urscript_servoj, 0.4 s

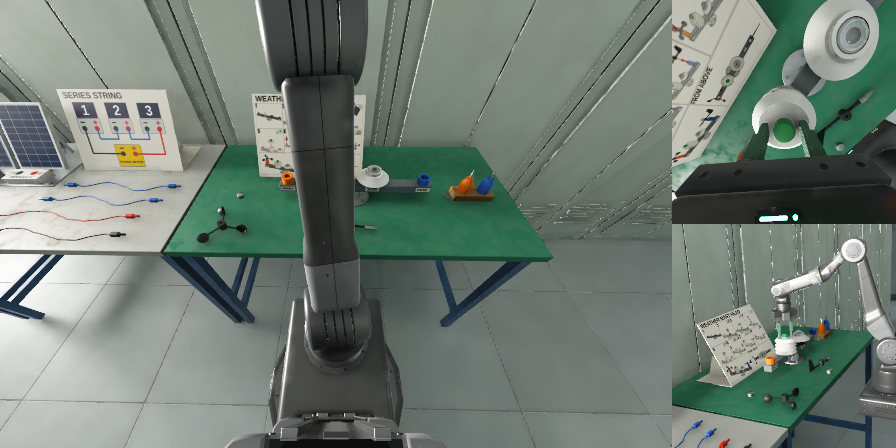R joints -10 26 81 0 72 60, 540 17 156, 0 0 -100, -77 -64 0, 43. Torso joints 350. Base. Head 0 50. Camera -92 0 588, 64 0 -77, 0 -100 0
servoj([-0.1713, 0.4615, 1.4211, -0.0008, 1.2566, 1.0430])
rq_move(156)
set_torso([0.350])
set_base([0.000, 0.000, 0.0000])
set_head([0.0002, 0.8710])

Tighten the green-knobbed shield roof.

servoj([-0.1690, 0.4638, 1.4170, 0.0007, 1.2599, 0.0735])
set_base([0.000, 0.000, 0.0001])
